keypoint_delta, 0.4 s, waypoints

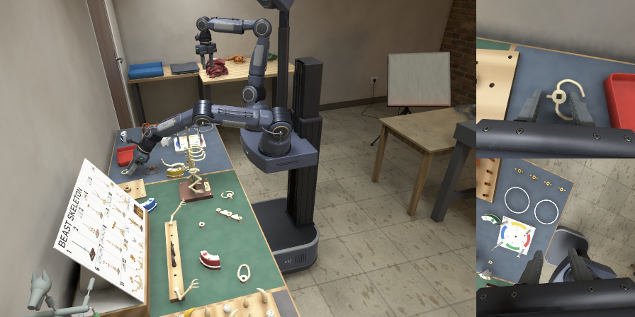R -192 455 1797, 0 100 0, 76 0 65, 40. L -573 822 1312, -63 75 -22, -33 0 94, 44. Base. Camera 849, -2 51 86, 100 5 0

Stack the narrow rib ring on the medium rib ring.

R500500500 L492509498513500463487501538 B500500500
